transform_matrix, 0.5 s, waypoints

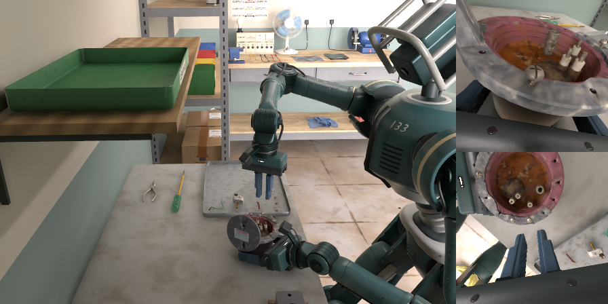R 422 -36 153, -1 0 -100, 88 -48 0, 16. L 451 26 22, 70 -65 -29, -68 -74 1, 97. Base. Camera 568 956 703, -4 -92 -39, -100 5 -1
right matrix: 0.479 0.878 -0.006 0.422 0.878 -0.479 -0.004 -0.036 -0.006 -0.003 -1.000 0.153; gripper: 0.016
left matrix: 0.220 -0.677 0.702 0.451 -0.189 -0.736 -0.650 0.026 0.957 0.011 -0.290 0.022; gripper: 0.097
base: 0.000 0.000 0.000

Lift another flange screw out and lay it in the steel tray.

right matrix: 0.479 0.878 -0.002 0.425 0.878 -0.479 0.001 -0.028 0.000 -0.002 -1.000 0.143
left matrix: 0.217 -0.677 0.703 0.450 -0.186 -0.736 -0.651 0.027 0.958 0.011 -0.285 0.022; gripper: 0.087
